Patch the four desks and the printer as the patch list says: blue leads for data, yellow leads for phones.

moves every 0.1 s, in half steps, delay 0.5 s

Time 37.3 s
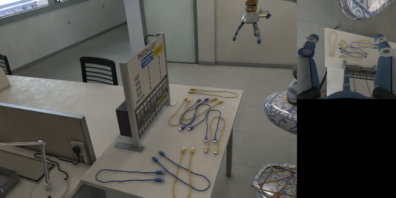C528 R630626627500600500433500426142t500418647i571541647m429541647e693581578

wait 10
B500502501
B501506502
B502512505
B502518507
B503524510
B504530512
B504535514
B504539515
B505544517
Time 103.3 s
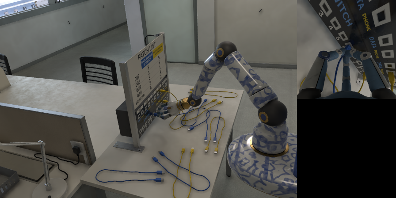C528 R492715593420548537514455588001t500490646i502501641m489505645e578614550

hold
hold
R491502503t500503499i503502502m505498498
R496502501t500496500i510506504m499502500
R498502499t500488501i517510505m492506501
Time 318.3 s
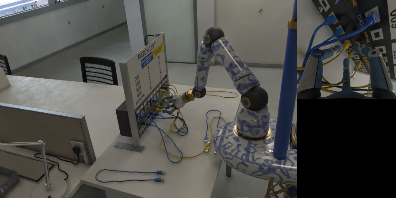C528 R503709602423554535511457590038t500475647i522513647m474515647e567600564

R484496449508526481500
R478506449510526482500
R479510444511526484500
R488520436511528484500
R500538425508530480500
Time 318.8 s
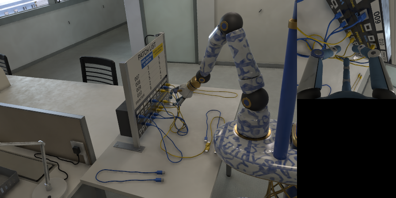C528 R517695593442571539510459590035t500475647i521512647m477513647e580580540

R512554412503530476500
R522562406501530475500
R528560406499530475500
R532550407499530477500
R536540408496530478500
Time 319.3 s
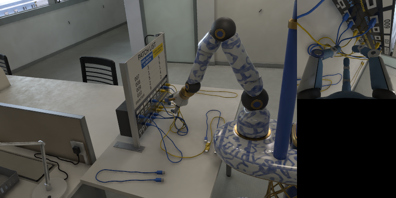C528 R514698579464574557525448582034t500475647i521512647m478513647e567580519

R540536408492532477500
R538536409490530478500
R537536411487530479500
R535538419484528483500
R528544433485524487500
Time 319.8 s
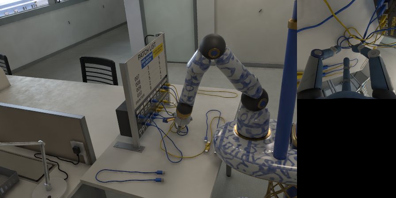C528 R522712555497578563535441573034t500475647i521512647m478513647e552589498

R521548452488518490500
R511548476493510494500
R504540493496504499500
R502522499
hold
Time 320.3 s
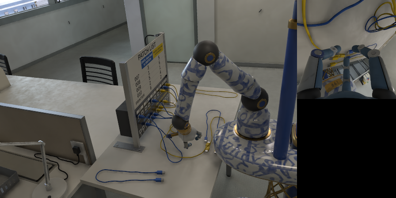C528 R533722531526581552543442569034t500475647i521512647m478513647e545594497

hold
Rt500497501
R500500500
R497500495501500498500t500496501
R494500486
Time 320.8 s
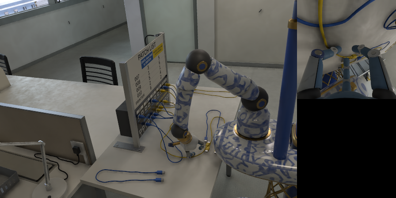C528 R535731526532582547546443568033t500477646i521512647m478513647e538601496

R487500475t500496501
R480500469t500496501
R477502464e493508504
R477502460t500496502e491510508
R477500460t500495502
R479500458
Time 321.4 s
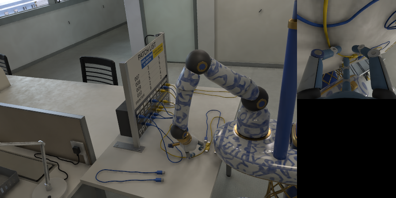C528 R534731524533582547546443568033t500476646i521512647m478513647e538602496

R480502456e490512497
R481502459e487512502
R482502463t500494502e490512499
R486502469
R489502476
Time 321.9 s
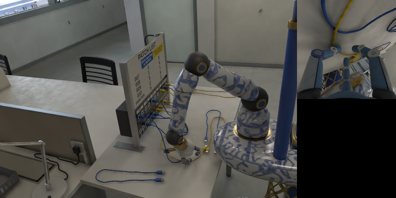C528 R528731514533582547546442568034t500476646i521512647m478513647e536604495

R492500485
R496502493t500493502
hold
hold
hold
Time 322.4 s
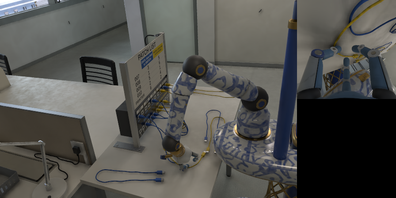C528 R524731505533582548546442568034t500476646i521512647m478513647e534606494

Rt500492502
hold
hold
R500484500
R500466500t500492502
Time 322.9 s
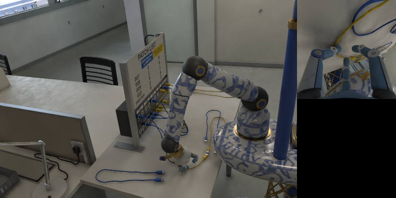C528 R523731503533582547546442568034t500476646i521512647m478513647e534607494

R499450502t500499500
R500444500t500505499
R500450500
R498464499t500505499
R498482499
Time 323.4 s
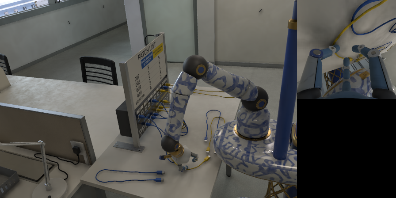C528 R523729503532582547546443568038t500470648i521512647m478513647e535606494

R500494500
hold
hold
R503500509504514501500
R506498521507528504500
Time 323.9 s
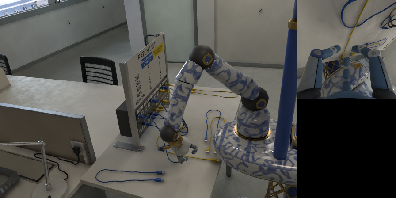C528 R523717503532582547546443568035t500474647i521512647m478513647e541598497

R511498533513544506500e491504522
R516496543517556507500e485508542
R519496549521568506500e481510563
R521494556524574505500e484514575
R522494559526576504500e488516582
R523494557527574502500e492516581
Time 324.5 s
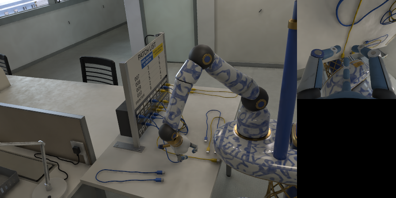C528 R524717505536581546553442561034t500475647i521512647m478513647e541598498

R523494557527574500500e497518587
R523496557528574498500e503520589
R522496559528574496500e510522593
R524496559530574492500e517524597
R524494559528572490500e524526593
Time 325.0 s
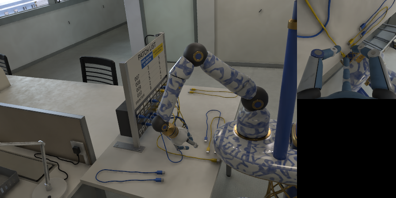C528 R530715518556576533579439506034t500475647i521512647m478513647e537600515

R524494557529570488500e533526591
R522496553525562487500e535524579
R520496546521554487500e535524571
R515496534516542490500e531520555
R511498524511528493500e521512534
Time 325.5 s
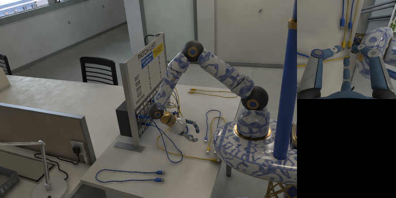C528 R536714533572569507558445440034t500475647i521512647m478513647e539606539

R505500512506514495500
hold
hold
hold
B497504500
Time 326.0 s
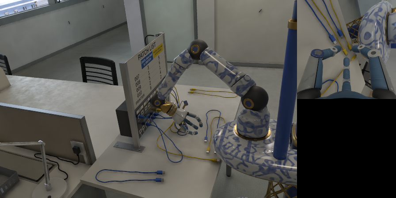C528 R542712546575562479508459409034t500475647i521512647m478513647e549612561

B491512500
B485520499
B480527499
B476531499
B475533500
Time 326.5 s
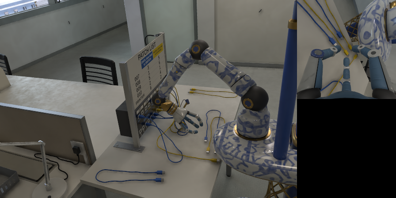C528 R542712546575561477504461408034t500475647i521512647m478513647e549612561

B476532500
B479529499
B483523499
B487516499
B493508500
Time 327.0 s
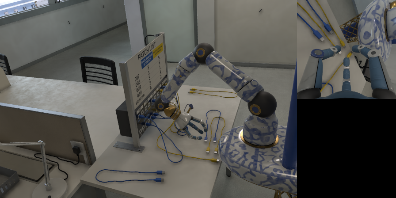C528 R546712530575561477504461408034t500475647i521512647m478513647e552612548

hold
hold
hold
hold
R500514500e500514513
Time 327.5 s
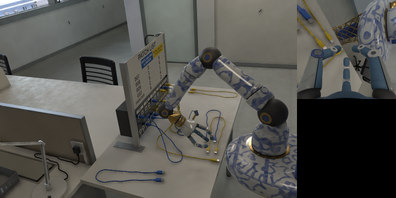C528 R550712515575561477504461408034t500475647i521512647m478513647e556612531

R500530500e501530525
R502542501e495538524
R502548501
R499542502
R500532500
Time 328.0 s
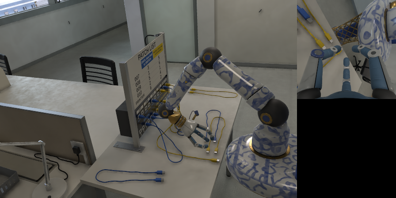C528 R550712515575562477504461408034t500475647i521512647m478513647e556612530

R502516501
R500506500
hold
hold
R514512475499506502500t500501500i499500500m501499500e506502508
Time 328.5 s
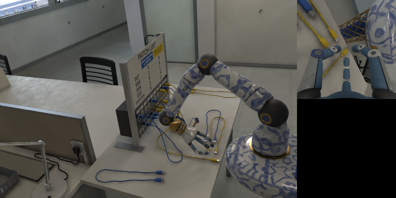C528 R550723515576561477504460408034t500475647i521512647m478513647e554621535

R525524451499510502500m502499500e513514521
R520530460e507522519
R508530480500504500500
R504524493
R502516499
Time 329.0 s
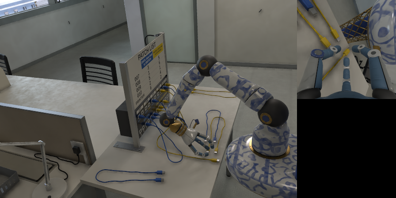C528 R550725515575562476504461408034t500475647i521512647m478513647e554623535

hold
R501506498
hold
Rt500496501
Rt500500501i497498500m501497500
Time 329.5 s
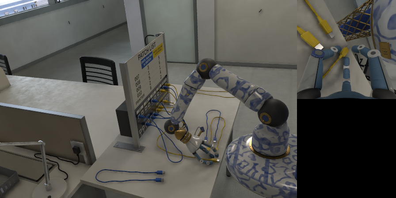C528 R554732508574562473499461408031t500477646i521512647m480512647e554628538

Rt500506501i493495500m506495500
Rt500509501i489494500m509493500
R500502500t500502500i494496498m505496498
Rt500510494i484491490m515490490
Rt500517489i477487482m524484481
Ri480489485m522485484
Rt500512494i493496496m515487490
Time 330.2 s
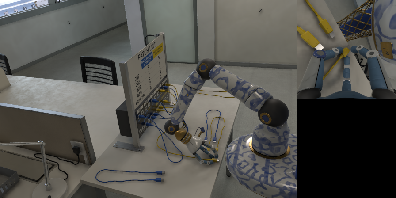C528 R554733508574562473499461408021t500483646i517510647m484510647e554628538

Rt500513493m517486488
R500502500t500516491i493495496m520484485
Rt500512493i497497498m516486488
Rt500515492i494496497m518484486
R502504501t500517491i492494495m521483484
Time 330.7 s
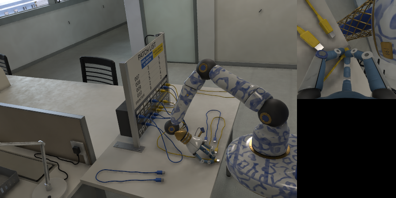C528 R554733507574562473499461408005t500486645i503502639m489509645e554629539

Rt500519489i489493493m523481481
R500502500
hold
Ri489494493m523480481
hold
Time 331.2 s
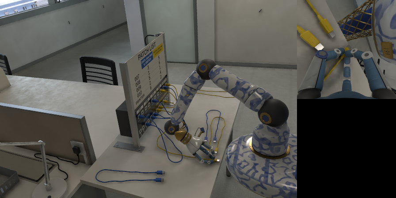C528 R554733507574562473499461408005t500486645i503502640m488509645e554629539

hold
R500496500
R500488500
R500476500t499519488i490495494m522479480
R502464501t499514492i496499499m516482487
R502460501t499513493i498500500m514482488
R500464500t499513493
